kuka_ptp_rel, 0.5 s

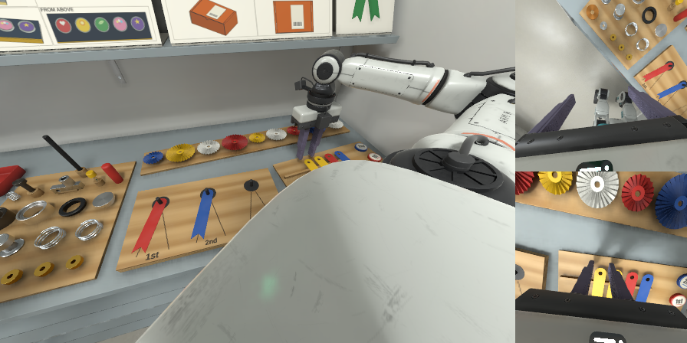R joints 82 109 -79 117 94 -92 39, 270 -517 39, 0 0 -100, -51 -86 0, 34. L joints 133 44 -100 103 -55 103 -102, 382 198 247, 0 0 -100, 30 -95 0, 128. Torso joints 285. Base. Head -52 46. Camera 120 -63 415, 43 -55 -72, -78 -62 0

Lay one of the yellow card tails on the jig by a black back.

R: PTP_REL {A1 -0.83, A2 -0.03, A3 -1.40, A4 0.05, A5 -0.68, A6 2.08, A7 -0.28}
